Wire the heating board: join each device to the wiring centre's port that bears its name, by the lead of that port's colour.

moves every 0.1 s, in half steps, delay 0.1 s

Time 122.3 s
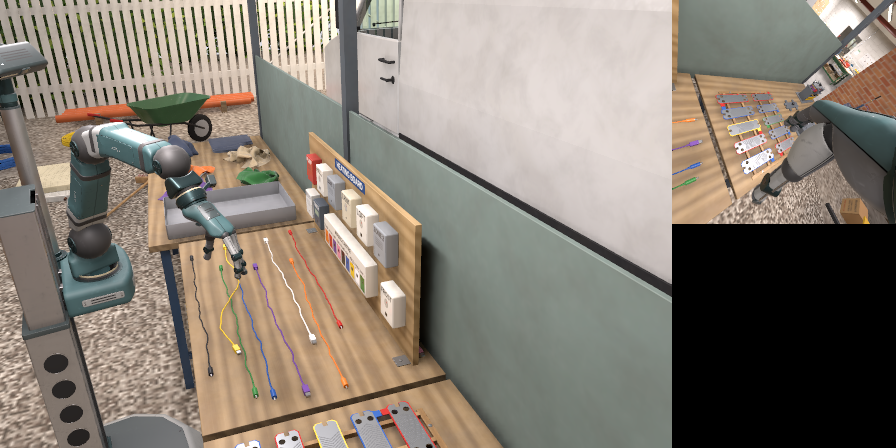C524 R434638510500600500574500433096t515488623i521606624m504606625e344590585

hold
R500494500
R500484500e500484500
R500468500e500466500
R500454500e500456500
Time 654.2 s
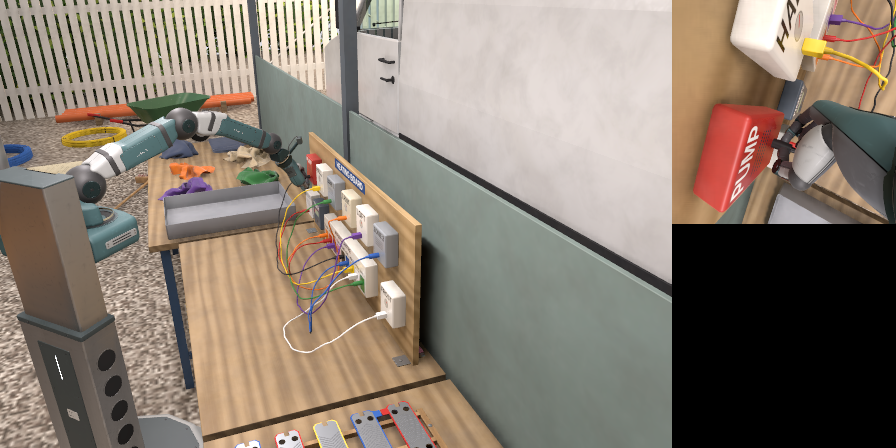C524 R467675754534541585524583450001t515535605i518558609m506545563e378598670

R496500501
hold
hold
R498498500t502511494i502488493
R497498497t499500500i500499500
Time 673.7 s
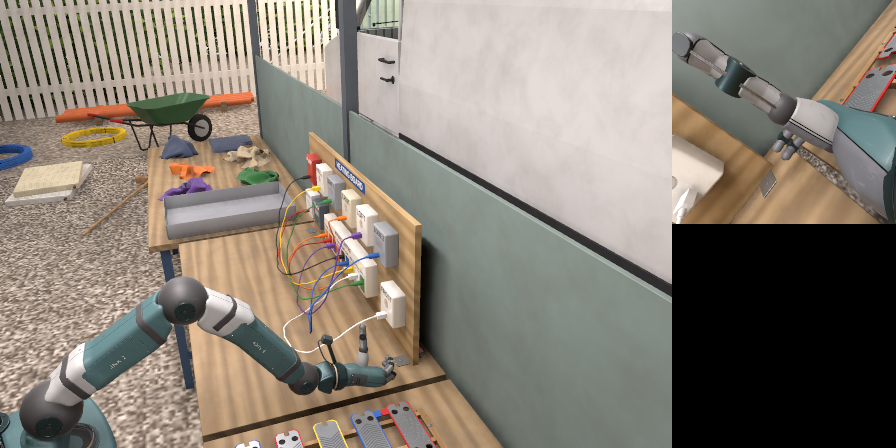C524 R526724533555518582581513443028t622501533i521546619m505543614e416647488

R537518510
R518508504
hold
hold
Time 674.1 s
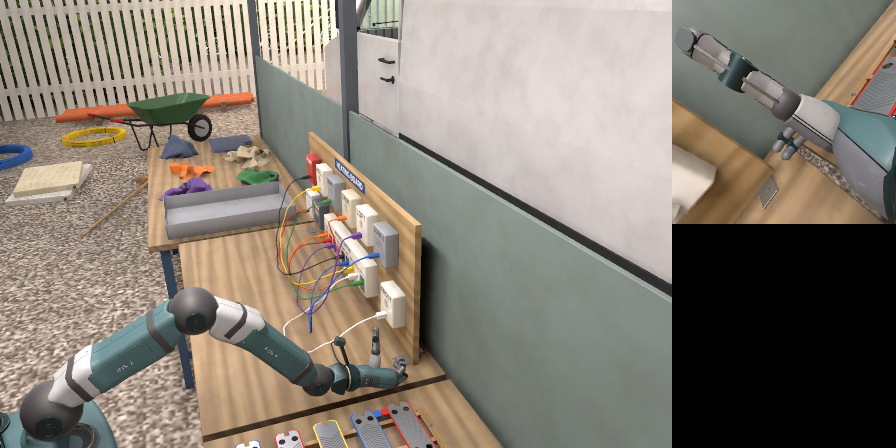C524 R532727536555518582581513443026t622503532i521546619m505543614e420654490

hold
R500500498
hold
R500500498
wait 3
R525504507
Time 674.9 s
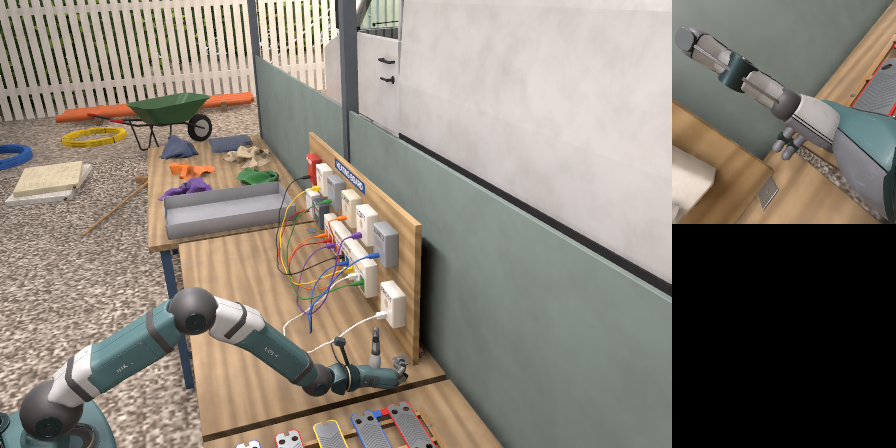C524 R532727535555518582581513443026t622503532i521546619m505543614e420654489

R550510515
R559516519
R555514518
R552514517
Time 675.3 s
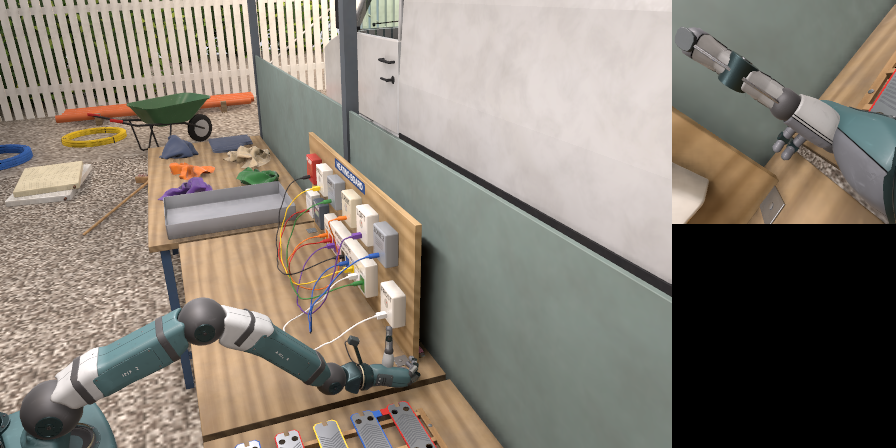C524 R541729539555518582581513443026t622503532i521546619m505543614e424662491

R549514519
R545514520
R541512521500498500500
R531512525
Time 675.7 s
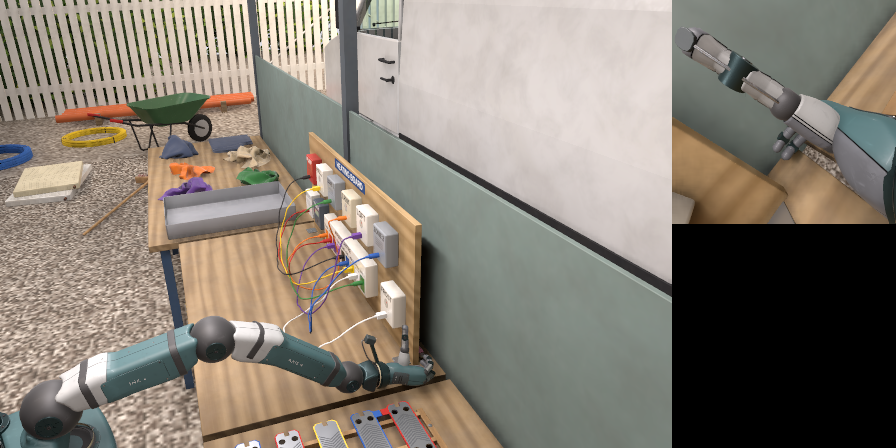C524 R551732543554518582581514443026t622503532i521546619m505543614e427674492

R522510529500498500500
R514508532500496500500
R506506530
R500504527500496498500
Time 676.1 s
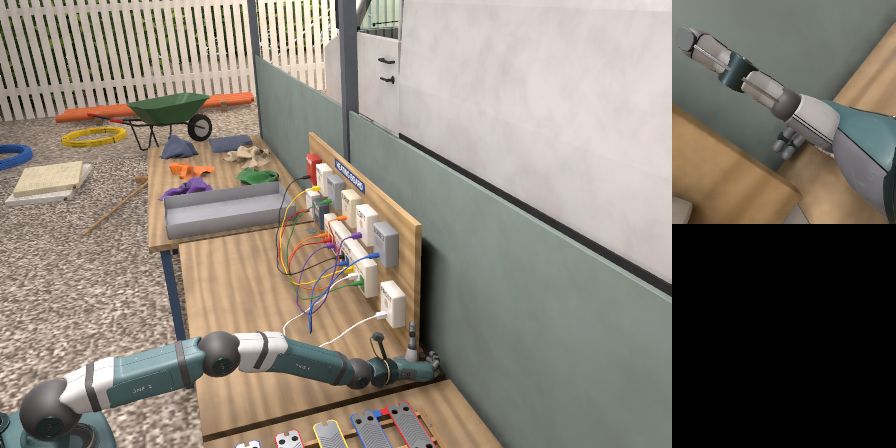C524 R555734551552518583583514445026t622503532i521546619m505543614e428687495

R497502526
R495502525500496500500
R493502525
R493500523500498500500
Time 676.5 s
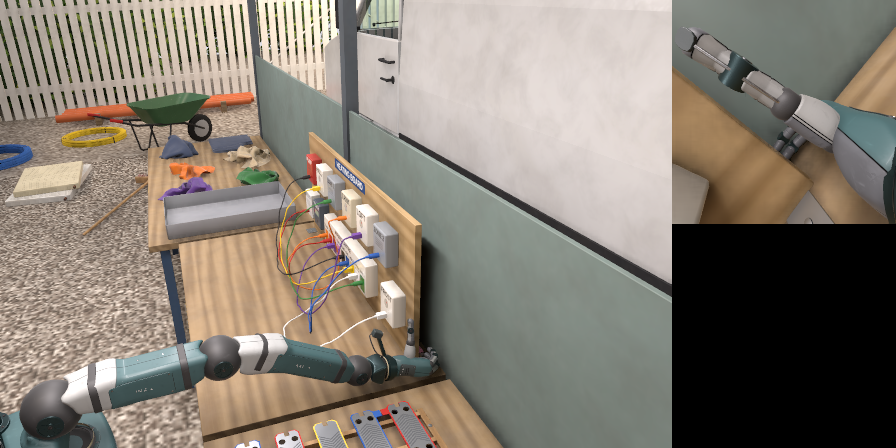C524 R555735555551518584584513447026t622503532i521546619m505543614e428690496

R493502521500498500500
R494502519500498500500
R494502517500498500500
R494500517500498500500
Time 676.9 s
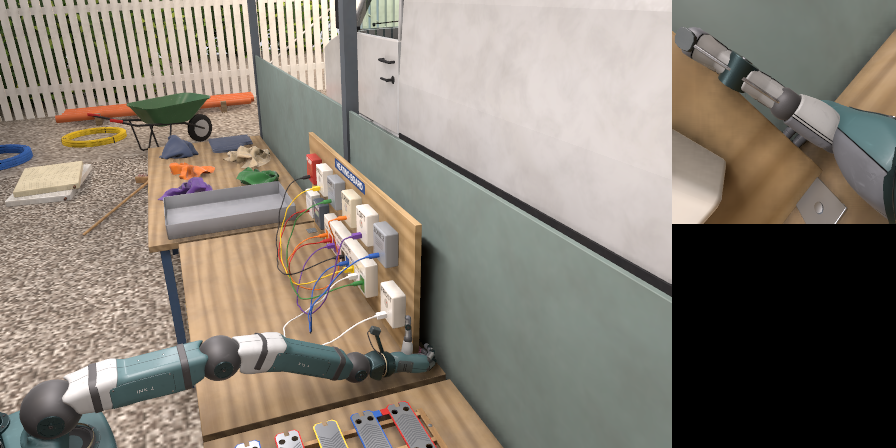C524 R553735560549518585585513449026t623503532i521546619m505543614e427691498

R494500517500498500500
hold
hold
hold
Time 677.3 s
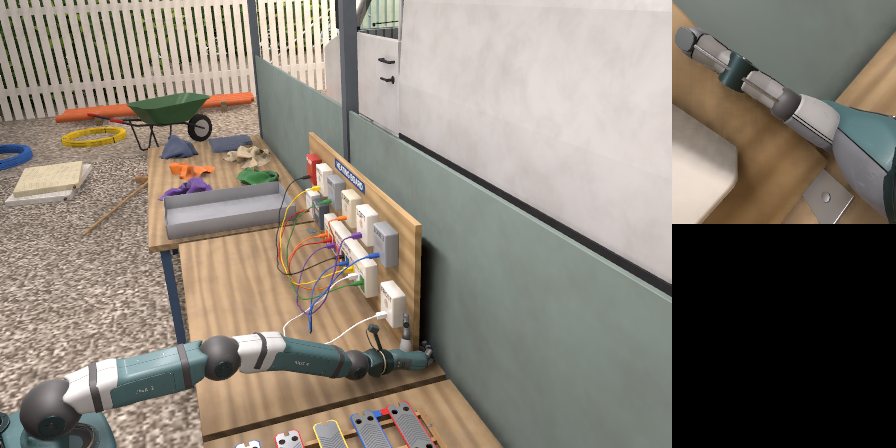C524 R552735562548518586585513450026t623503532i521546619m505543614e427692499

R498504502
R497508503
R499510504
R500508502500500500500
Rm500501500
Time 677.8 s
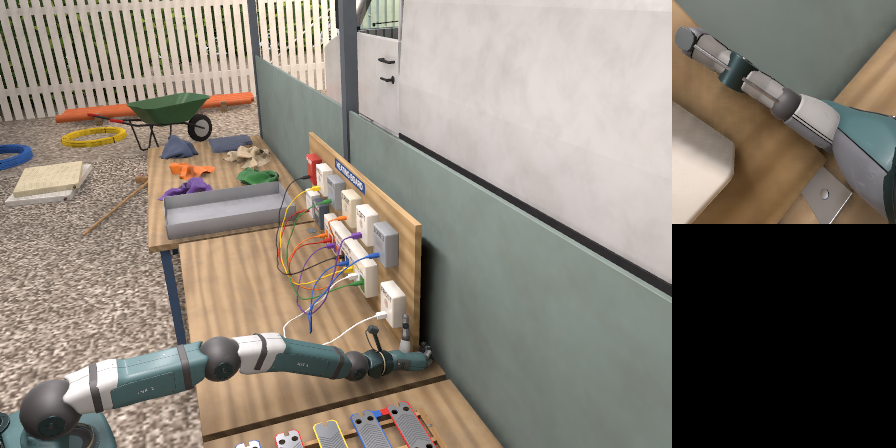C524 R552736563548518586586513450026t622503532i521546619m505542614e427693499

Rm500502500
Rm500503500
Rm500504501
Rm501504502
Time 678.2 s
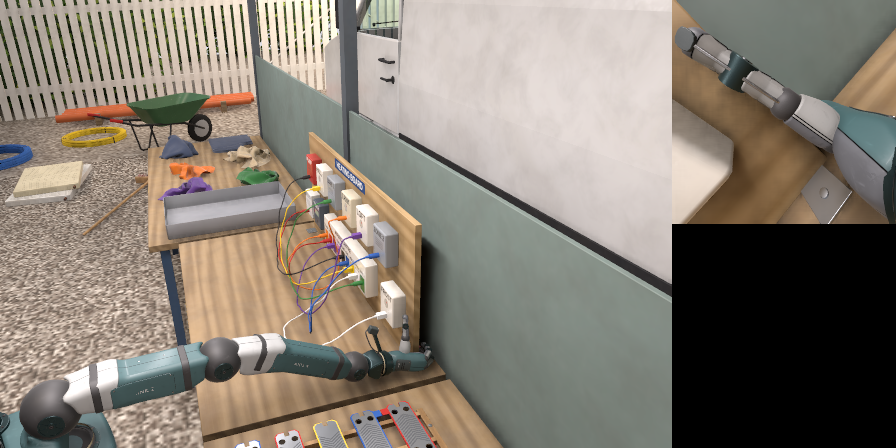C524 R552737563548518586586513450026t622503532i521546619m505542613e427693500

R501504494m501504504
R505504487500502500500m501503505
R506502483m500501505
R506504481500502500500m499498502
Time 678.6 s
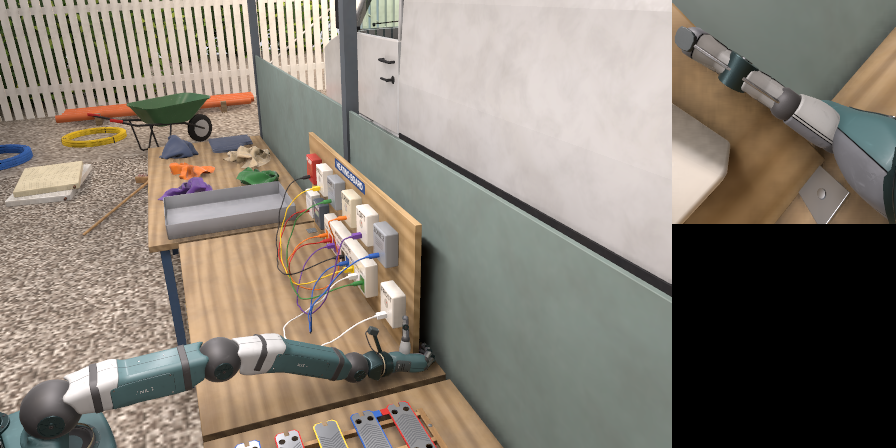C524 R552737561548518586585513449028t622503532i521546619m506546616e427693499

R506502481500502500500m499495498
R506502481500502500500m500493494
R506498481500502500500m501495493
R504498480500502500500m500499496
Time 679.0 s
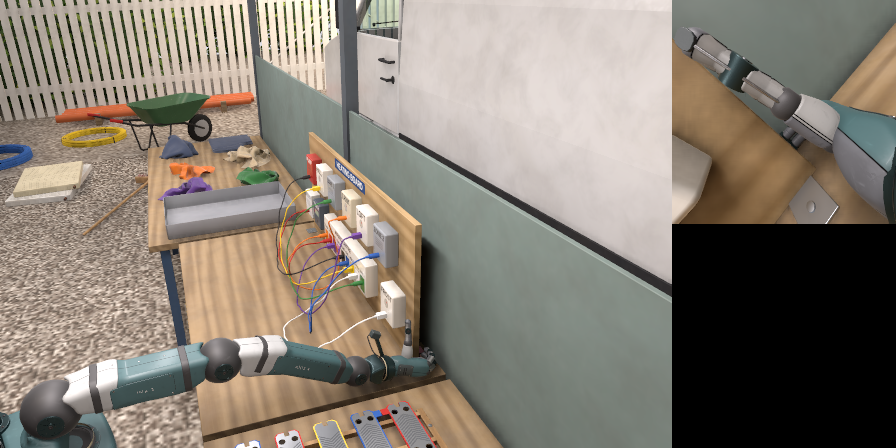C524 R554738558550518585584513448026t622503532i521546619m505541615e428692498

R502500480500502500500m500503501
R503502478500502500500
R503500478500502500500
R501500478500502500500m500501501
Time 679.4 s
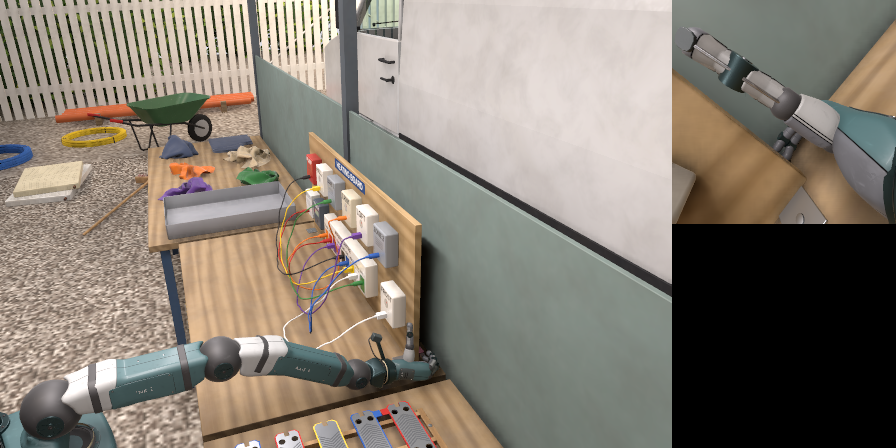C524 R554738553551518584583513446026t622503532i521546619m505541613e428690496

R501498476500504500500
R500498473
R498500473500504500500
R496500472
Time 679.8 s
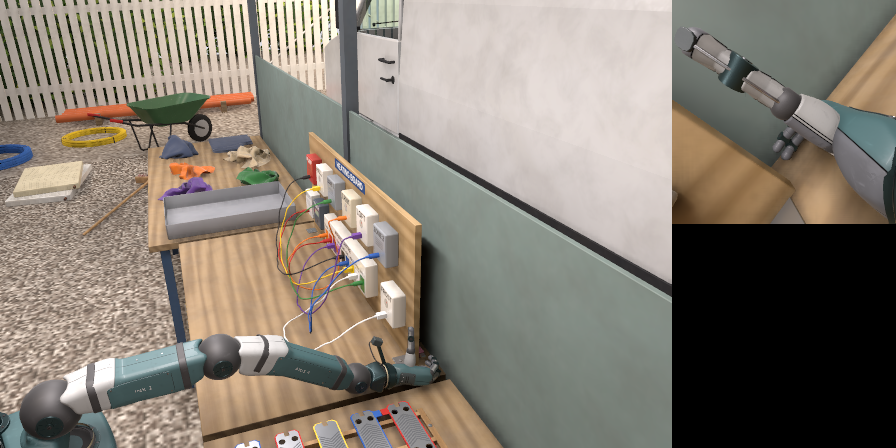C524 R555737548553518583582513445026t622503532i521546619m505542614e429687494

R494500472500504500500
R493500474
R495500485
hold
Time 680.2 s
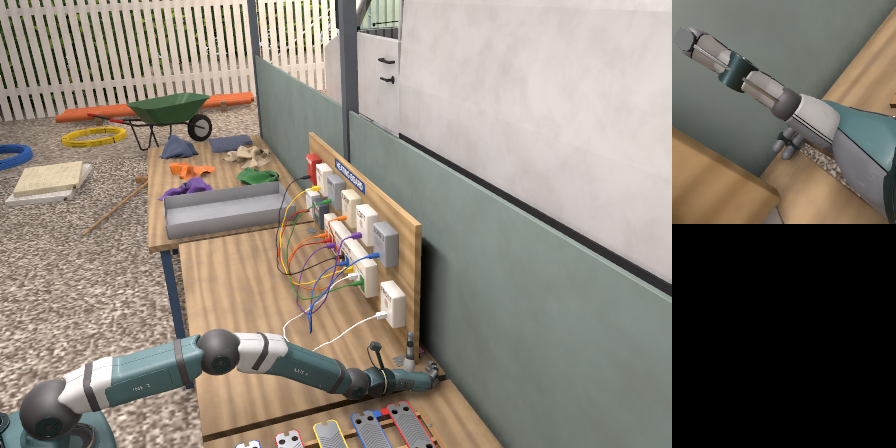C524 R553737543555518582581513443026t622503532i521546619m505542614e429682492

hold
R508490520500498500500
R514484540500496500500
R510486547500494500500
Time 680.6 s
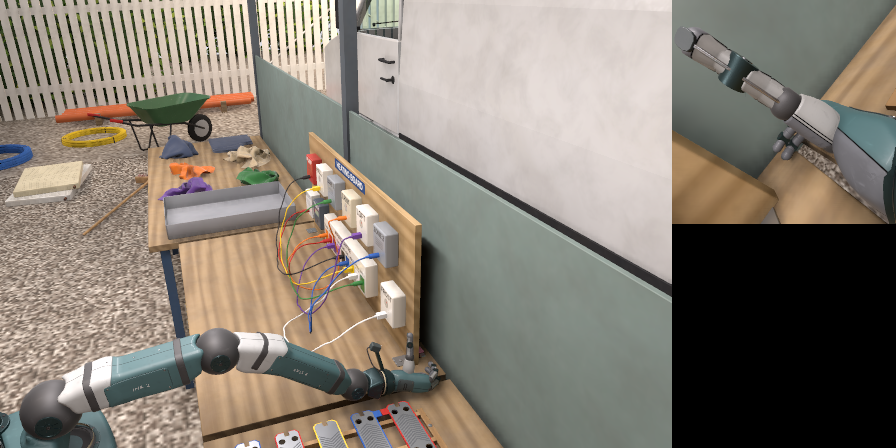C524 R554736545554518582581513443026t622503532i521546619m505542614e429684493

R501494545500494500500
R495498542500494500500
R494500538
R493500533500496500500
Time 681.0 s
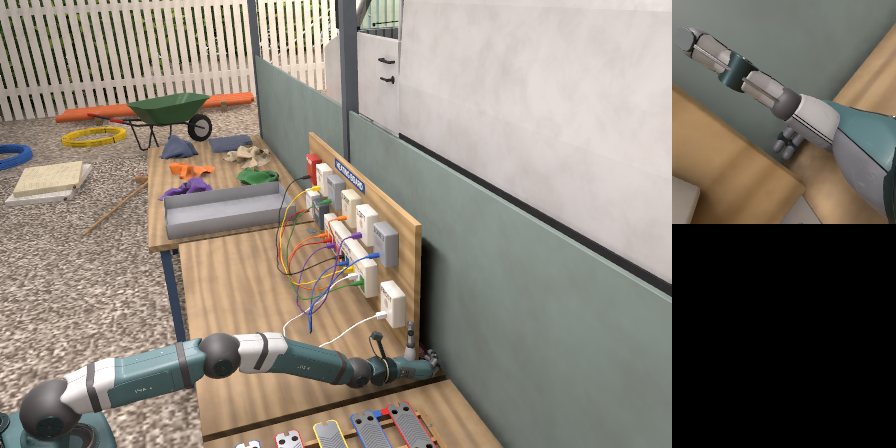C524 R555735553551518584583513446026t622503532i521546619m505542614e428688496

R491502531500496500500
R492502529500496500500
R492502527
R491502525500496500500
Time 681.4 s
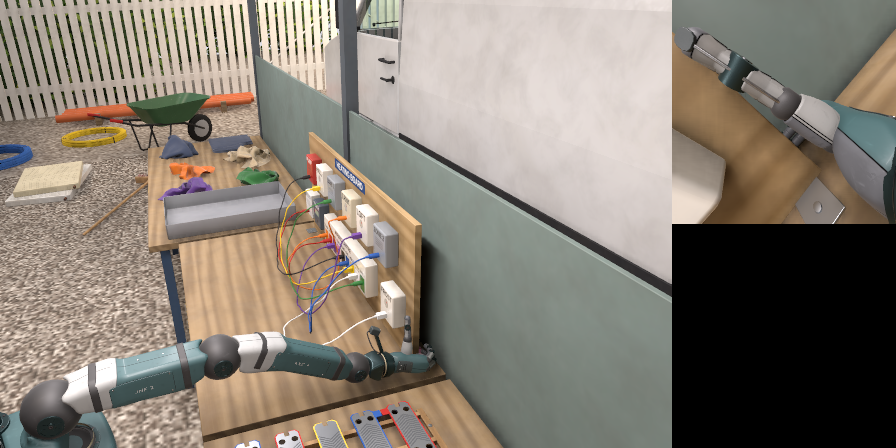C524 R553735560549518585585513449026t622503532i521546619m505542614e427690498

R491502523
R495504515
R499510506
R500510502
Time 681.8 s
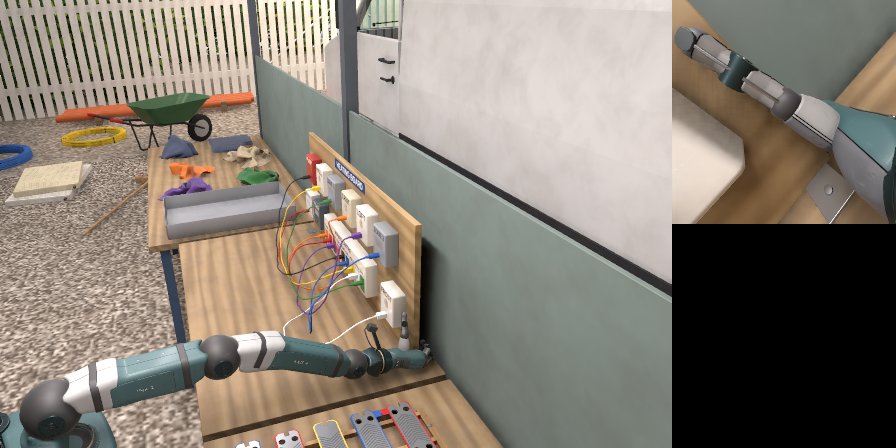C524 R551736564547518586586513451026t622503532i521546619m505542614e427693500

R500510500500500500500m500501501
R500512500m500502501
R500510500m500503502
Rm501504502
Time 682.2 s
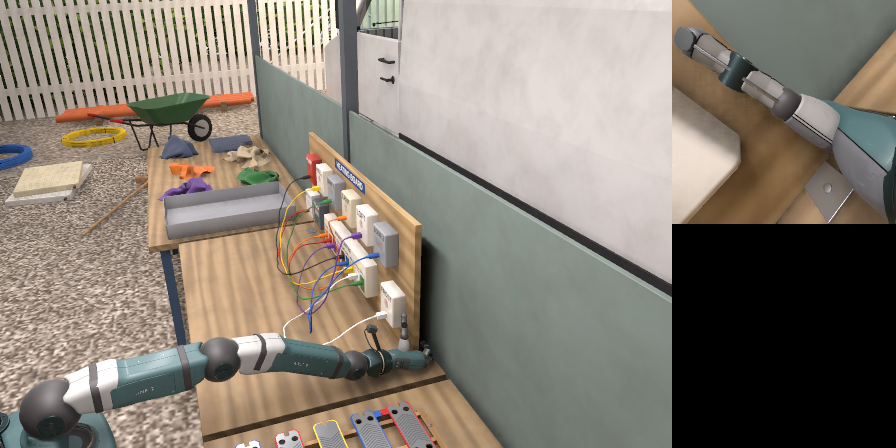C524 R551737564547518586586513451026t622502532i521546619m505542613e427694500

Rm501505503
Rm500505502
Rm499503502
Rm499501501
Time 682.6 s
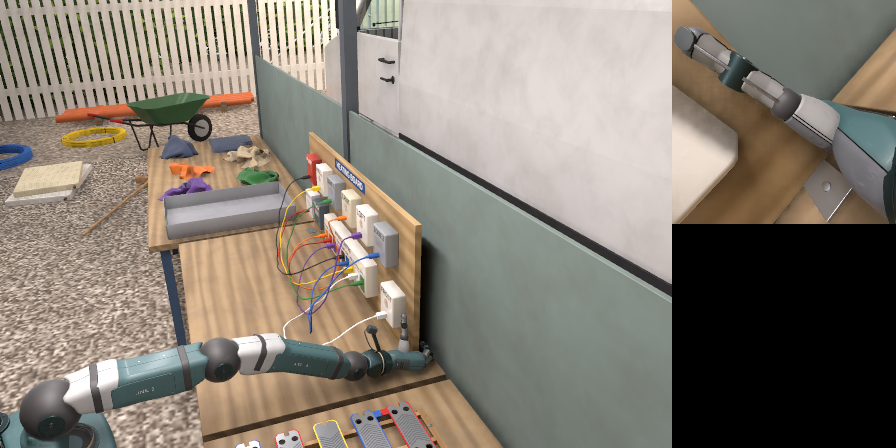C524 R551737564547518587586513451028t622502532i521546619m505545615e427694500

R501506496m499498501
R501506494m500496499
R502508490500502502500m501494498
R503510486m501495497
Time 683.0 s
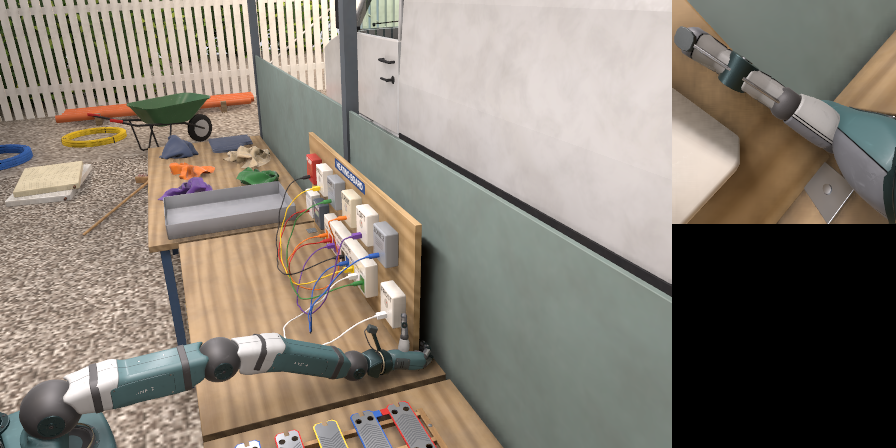C524 R552736564547518586586513450026t622502532i521546619m505542614e427693500

R504508482m500498498
R506506481500502500500m499503500
R506504481500502500500m500508502
R506504481500502500500m501512504
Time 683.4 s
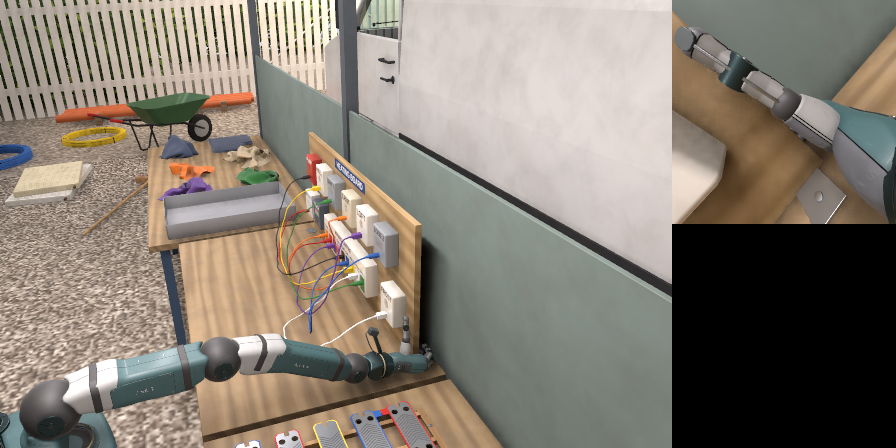C524 R553737560549518586585513449025t622502532i521546619m504539611e427692498

R506502481500502500500m501513506
R506500483502502500500m499504503
R503498488m499497500
Rm499493498
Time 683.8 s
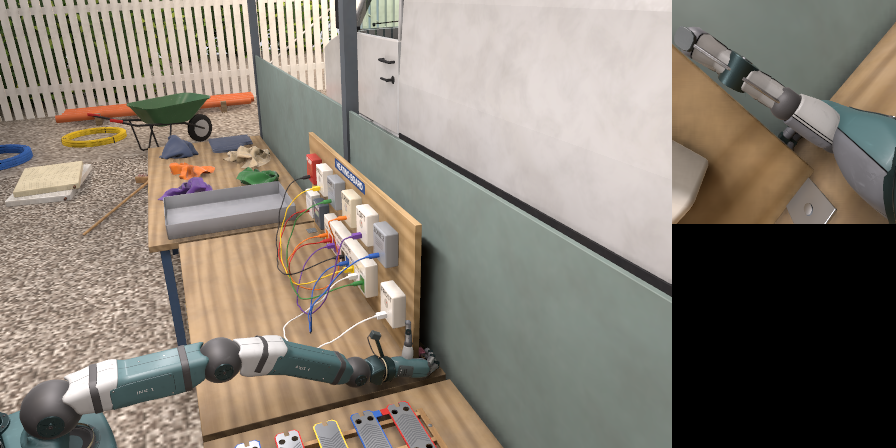C524 R554738557550518585584513448031t622502532i521546619m505551616e428692497

Rm500494498
hold
R500498500498500500500
R499492504493498492500
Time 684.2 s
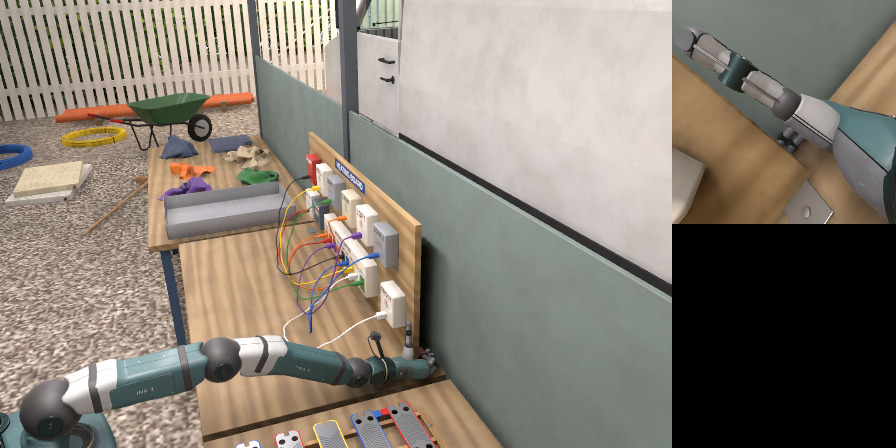C524 R554738556550518585584514447027t622502532i521546619m505544614e428691497

R496486509489496485500
R495486515485494485500
R494488517487494485500
R492492519490496488500
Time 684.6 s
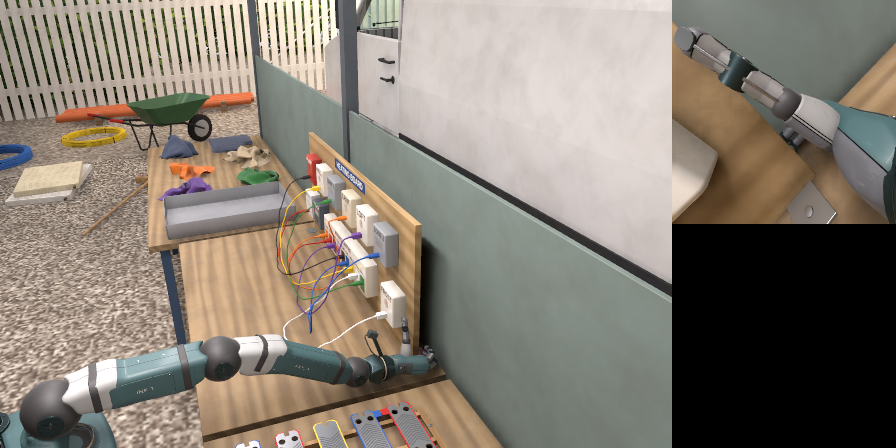C524 R553735558549520585586503449027t622502532i521546619m505543614e428691498

R491496521493496492500
R491498521497496495500
R492500519
R496500511500498500500
